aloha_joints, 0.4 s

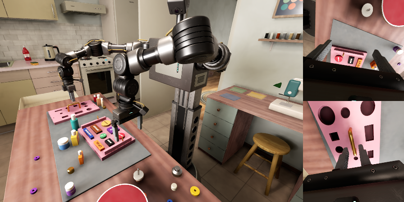R joints 94 48 -115 62 -73 13 103, 574 -522 958, -1 0 -100, -4 100 0, 27. L joints 107 18 -116 102 -66 12 85, 519 145 1022, 0 0 -100, 100 4 0, 110. Torso joints 810. Base. Camera 788 589 1413, -60 -67 -43, -75 66 2
[1.868, 0.307, -2.029, 1.772, -1.158, 0.206, 1.482, 1.00, 1.648, 0.834, -1.999, 1.080, -1.268, 0.223, 1.803, 0.25, 0.810, 0.000, 0.000, 0.000]

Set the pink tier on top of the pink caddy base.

[1.867, 0.308, -2.029, 1.770, -1.158, 0.207, 1.480, 1.00, 1.622, 0.825, -1.994, 1.053, -1.247, 0.216, 1.822, 0.25, 0.810, 0.000, 0.000, 0.000]
